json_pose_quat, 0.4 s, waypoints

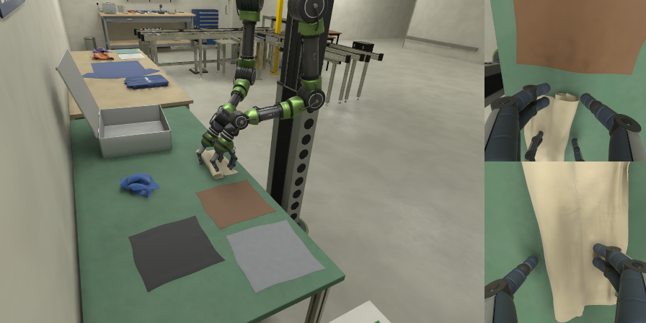R 392 -3 23, 0 0 -100, -100 8 0, 83, tips 0 -51 146, 12 50 147, -12 49 147. L 400 172 82, 0 0 -100, 100 0 0, 46, tips 0 32 145, 12 -31 147, -12 -31 146. Base. Camera 907 1238 817, -42 -75 -51, -88 47 4
{"right": {"position": [0.392, -0.003, 0.023], "rotation": [0.001, -0.679, 0.734, -0.001], "gripper": 0.083, "thumb": [0.000, -0.051, 0.146], "index": [0.012, 0.050, 0.147], "middle": [-0.012, 0.049, 0.147]}, "left": {"position": [0.400, 0.172, 0.082], "rotation": [0.001, -0.708, -0.706, -0.001], "gripper": 0.046, "thumb": [0.000, 0.032, 0.145], "index": [0.012, -0.031, 0.147], "middle": [-0.012, -0.031, 0.146]}, "base": [0.000, 0.000, 0.000]}

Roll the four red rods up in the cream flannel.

{"right": {"position": [0.392, -0.003, 0.020], "rotation": [0.002, -0.679, 0.734, -0.001], "gripper": 0.084, "index": [0.012, 0.050, 0.146], "middle": [-0.012, 0.050, 0.147]}, "left": {"position": [0.399, 0.172, 0.082], "index": [0.012, -0.031, 0.146]}}
